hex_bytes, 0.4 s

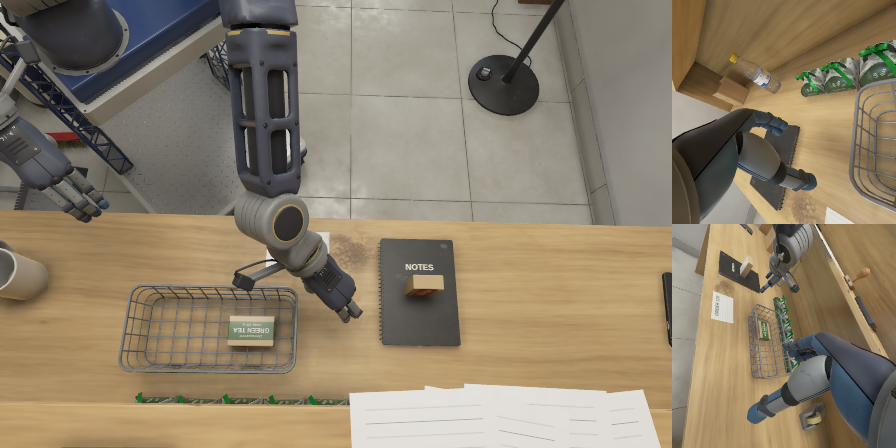R -342 546 240, 0 100 0, 70 0 -72, 81, tips 13 -10 103, 18 89 104, 3 90 105, -11 90 102. L 13 684 98, 1 100 0, -78 1 62, 70, tips 13 2 105, 20 -81 106, 5 -81 105, -9 -34 55. Camera 1571, 4 95 32, 100 -4 0

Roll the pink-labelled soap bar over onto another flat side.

8008008008008008000008008008008008008008008008008008008005525F47D88159494BF1F3800800800800800800800800800800800800
